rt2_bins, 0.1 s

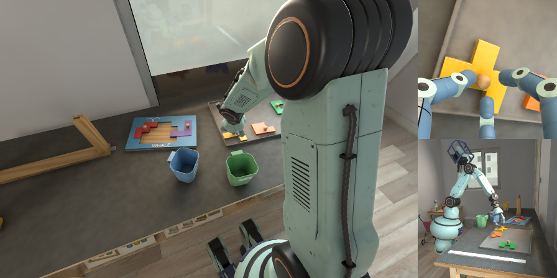R 462 -153 56, 30 -32 -90, -33 -92 22, 30, tips 0 -23 147, 20 11 147, -20 11 146. Base. Camera 50 177 636, 56 -27 -79, -44 -90 0

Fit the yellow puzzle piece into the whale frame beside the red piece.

0 128 128 123 128 128 128 202 128 128 128 128 128 128 128 128 128 128 128 128
